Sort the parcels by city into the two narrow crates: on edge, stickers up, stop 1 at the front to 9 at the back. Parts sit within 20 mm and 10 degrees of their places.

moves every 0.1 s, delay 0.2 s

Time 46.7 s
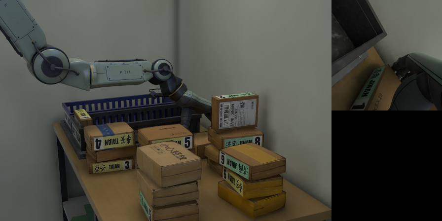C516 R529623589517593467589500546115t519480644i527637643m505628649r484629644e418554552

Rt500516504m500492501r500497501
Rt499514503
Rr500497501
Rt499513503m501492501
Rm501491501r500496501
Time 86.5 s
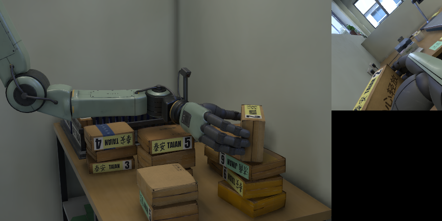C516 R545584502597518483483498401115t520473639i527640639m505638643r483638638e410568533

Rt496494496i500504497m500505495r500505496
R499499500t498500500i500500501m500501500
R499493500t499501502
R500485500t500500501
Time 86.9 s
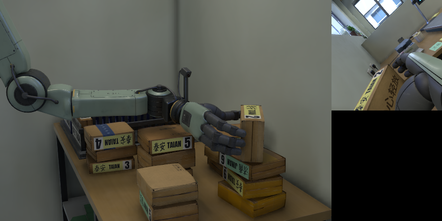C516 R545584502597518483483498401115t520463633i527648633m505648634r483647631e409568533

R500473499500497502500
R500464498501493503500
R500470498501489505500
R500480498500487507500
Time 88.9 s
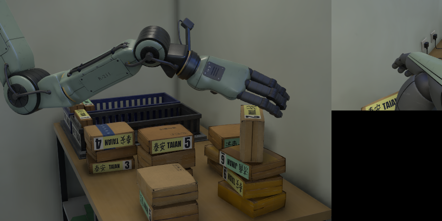C516 R547566501540569560585498447115t519464635i527647634m505648635r483648631e422561510

R505498500487472505500
R504498501486472504500
R504498501485473502500
R504498502485473500500
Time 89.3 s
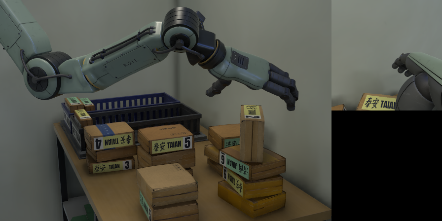C516 R548566501512582557598498483115t519464635i527647634m505648635r483648631e438548501

R503499503486472499500
R502499502486472498500
R502498502486472496500
R501498503487472494500
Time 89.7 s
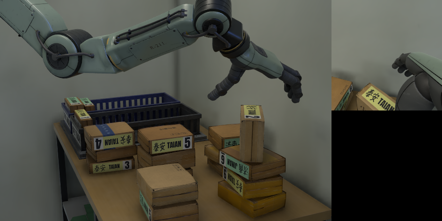C516 R548566501491592538596498526115t519464635i527647634m505648635r483648631e449535498

R501499503488473493500
R500499502488473491500
R500499502489472490500
R500500501491472489500
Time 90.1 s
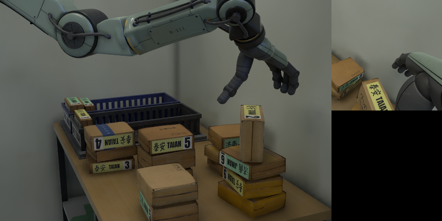C516 R549566501491599512573498569115t519464635i527647634m505648635r483648631e456526499

R499500501492472489500
R499504501493473488500
R499508501495475488500
R498511500497481491500
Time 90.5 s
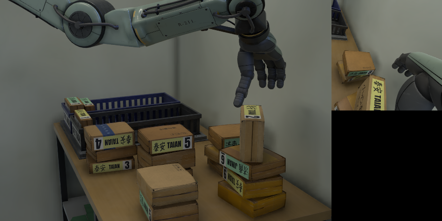C516 R549566501507600499537499593115t519464635i527647634m505648635r483648631e458522499

R499511499498487494500
R499508499499494497500
hold
R500500500500500500500
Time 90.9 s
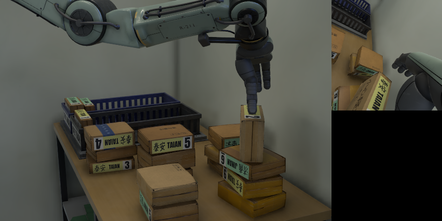C516 R549570501518598498516499599115t519464635i527647634m505648635r483648631e458522499

hold
hold
R500503500
R500506501
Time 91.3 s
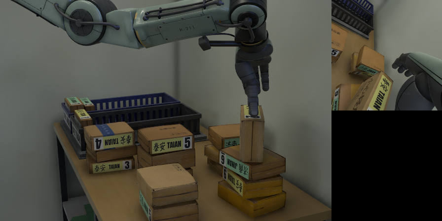C516 R549571500518598498516499599115t519464635i527647634m505648635r483648631e458522499

R499511501500500501500
R499515500500499501500
R500514500
R500510500
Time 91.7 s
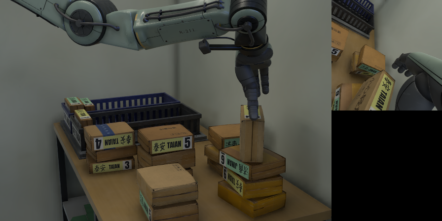C516 R549575501517599498515499599115t519464635i527647634m505648635r483648631e459521499

hold
hold
R500500500
Rt500501500i500499501m500498501r500499501
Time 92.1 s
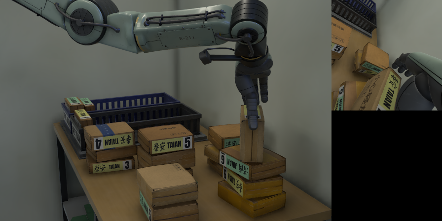C516 R549578501517599498515499599115t519464635i527647634m505648635r483648631e459521499

Rt500505502i500495504m500495504r500496504
Rm500494504r500495504
Rt500504502i500495504m500495504r500495504
Ri500495504m500495504r500495504
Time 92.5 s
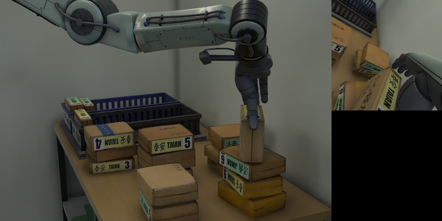C516 R549578501517599498515499599115t519467635i527644637m505645637r483645633e459521499

Ri501495504m500495504r500495504
Rt500499500i501495504m500495504r500495504
Rt500495497i500499500m500495503r500494504
Rm500494503r500494504
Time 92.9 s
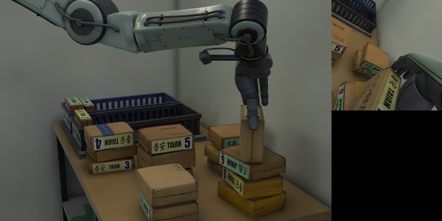C516 R549578501517599498515499599115t520469637i527639641m505637643r484638639e459521499

Rt500497498i500498500m500499500r500494503
Rt500504503i500495503m500498500
Rt500510506i500491504m500496500
Rt500515507i500489504m500494501
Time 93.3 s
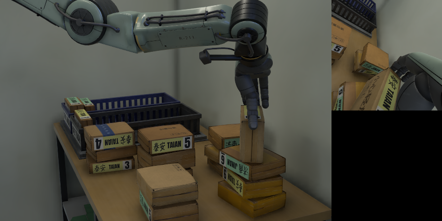C516 R549578501517599498515499599115t520466635i527637642m505635644r484631643e459521499

Ri500491503
Rt500513505i500488505m500492503r500497502
Rt500511504i500487506m500491504r500496503
Ri500486506r500496502
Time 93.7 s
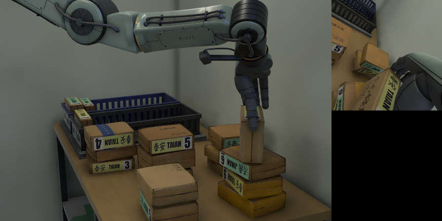C516 R549578501517599499515499599115t520475641i527633643m505633645r484631643e459521499

Rt498509502
hold
hold
R500496501
R500490502i500484505
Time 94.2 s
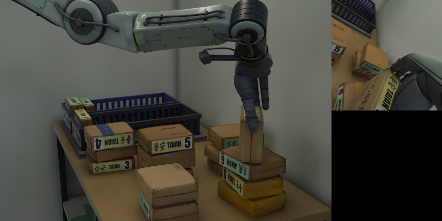C516 R549578501517599499515498599115t520477641i527634644m505632647r484626645e459521499

R497482509
R493478518
R487483529
R483491538
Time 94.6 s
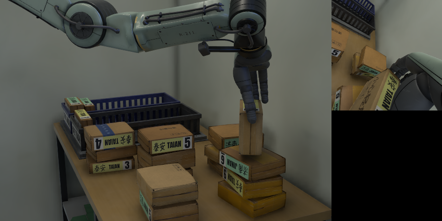C516 R547570506517598498515499599115t520477641i528633645m505631647r484626645e457525501

R479498543
R476500546
R473500548
R470499548t497507502
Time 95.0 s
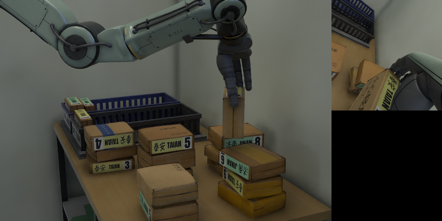C516 R538569523517598498515499599115t520477641i528633645m505631647r484626645e449540511

R468499547
R466500547
R463500546
R461499545
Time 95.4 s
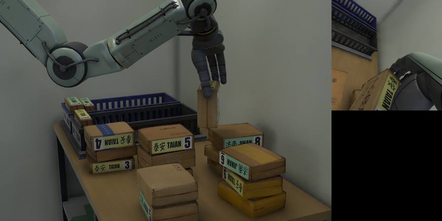C516 R521569546518598498515500599115t520476641i528633645m505631647r484626645e438552522

R459499545
R457500545
R455500544
R452499544
